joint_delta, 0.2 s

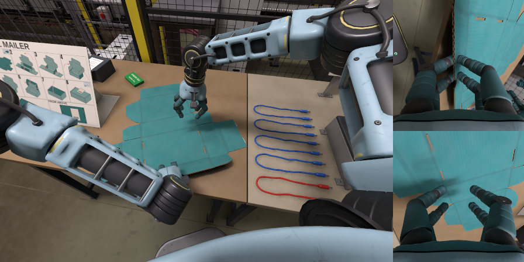R joints 111 28 -124 87 -65 60 153, 527 -109 113, 3 13 -99, 25 96 14, 40, tips 19 -28 131, 19 28 131, -19 28 131, -19 -28 131. L joints 100 3 -124 128 -130 80 136, 338 5 43, 55 0 -84, 84 0 55, 0, tips 19 4 129, 19 -8 131, -19 -9 130, -19 3 129. Torso joints 676. Base. Camera 125 -18 566, 56 -16 -81, -28 -96 0

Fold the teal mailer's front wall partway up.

R500500500500500500500500t500500500i500499500m500500500r500500500 L499499501497504500498501t500477485i500541464m500538469r500466471
